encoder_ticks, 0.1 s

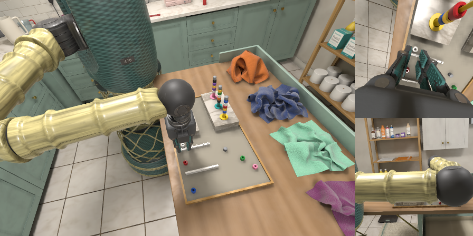R joints 92 28 86 111 97 86 -82, 617 44 879, -11 3 -99, 26 96 0, 21. Torso joints 569. Camera 933 -65 1383, -63 21 -75, 43 90 -11
3097,2366,3032,3310,3157,3028,1112,21,569

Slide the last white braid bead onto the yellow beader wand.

3092,2365,3027,3309,3150,3022,1112,21,568
